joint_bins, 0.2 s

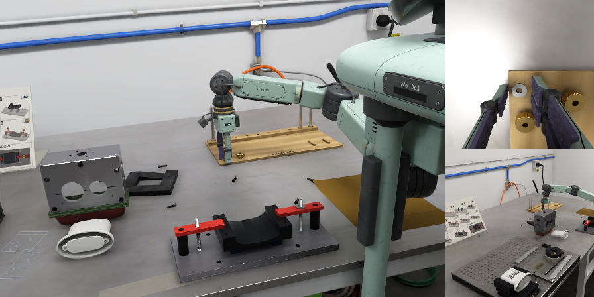R joints 14 101 -83 79 -80 99 -22, 745 263 27, 0 0 -100, 100 -1 0, 33. Torso joints 615. Base. Camera -461 563 516, 91 -22 -35, -25 -97 -6

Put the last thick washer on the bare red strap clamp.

128 128 128 128 128 128 128 26 128 128 128 128
